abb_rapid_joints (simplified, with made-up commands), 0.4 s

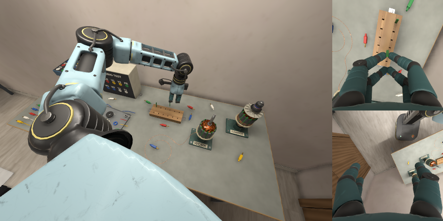R joints 24 145 4 91 -33 115 94, 272 -387 590, 0 0 -100, 0 100 0, 112, tips 19 -66 131, 19 66 131, -19 66 131, -19 -66 131. L joints 99 58 -116 99 -90 78 78, 460 315 137, -8 11 -99, 80 60 0, 2, tips 18 8 131, 19 -10 131, -19 -6 131, -19 5 130. Torso joints 774. Base. Head 42 54. Camera 106 50 644, 43 39 -81, 67 -74 0
T_ROB_R: MoveAbsJ [23.7,144.8,4.1,91.0,-33.3,115.2,94.3], v10, fine, tool0;
T_ROB_R: g_MoveTo 111.7;
T_ROB_R: Set_thumb [18.6,-65.8,131.2];
T_ROB_R: Set_index [18.6,65.7,131.2];
T_ROB_R: Set_middle [-18.6,65.7,131.2];
T_ROB_R: Set_ring [-18.6,-65.7,131.2];
T_ROB_L: MoveAbsJ [98.7,57.8,-116.1,99.2,-90.1,78.1,77.8], v10, fine, tool0;
T_ROB_L: g_MoveTo 2.0;
T_ROB_L: Set_thumb [18.5,8.4,130.9];
T_ROB_L: Set_index [18.6,-9.8,131.2];
T_ROB_L: Set_middle [-18.6,-6.5,130.5];
T_ROB_L: Set_ring [-18.6,5.1,130.4];
Set_torso [773.8];
Set_base [0.0,0.0,0.0];
Set_head [42.1,54.0];

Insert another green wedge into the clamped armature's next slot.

T_ROB_R: MoveAbsJ [24.0,144.8,4.0,91.1,-33.3,115.2,94.3], v10, fine, tool0;
T_ROB_L: MoveAbsJ [101.1,37.6,-110.2,89.0,-77.3,85.0,110.9], v400, fine, tool0;
T_ROB_L: g_MoveTo 0.0;
T_ROB_L: Set_thumb [18.5,0.3,127.4];
T_ROB_L: Set_index [18.6,2.4,125.6];
T_ROB_L: Set_middle [-18.6,3.5,125.7];
T_ROB_L: Set_ring [-18.6,-5.2,126.0];
Set_base [0.0,-0.1,0.0];
Set_head [42.0,54.0];
